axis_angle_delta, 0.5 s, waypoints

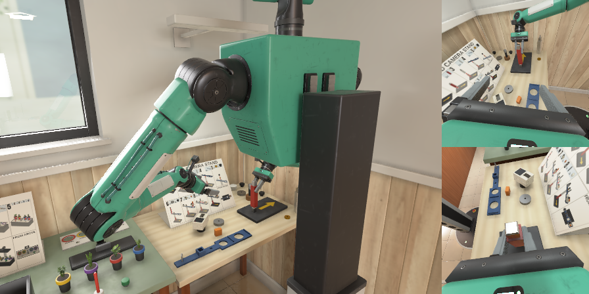R 563 -296 156, -8 71 -70, 99 12 0, 28. L 460 46 304, 33 -82 -46, -93 -20 -31, 110. Base. Camera -489 548 766, 82 -50 -26, -52 -85 -3

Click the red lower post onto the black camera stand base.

right position: 0.0 -0.1 -0.2; rotation: -0.61 -0.35 -0.71 0.2; gripper: 1.8
left position: -0.1 0.0 0.0; rotation: -0.24 -0.96 -0.12 0.1
base: 0.0 0.0 0.0
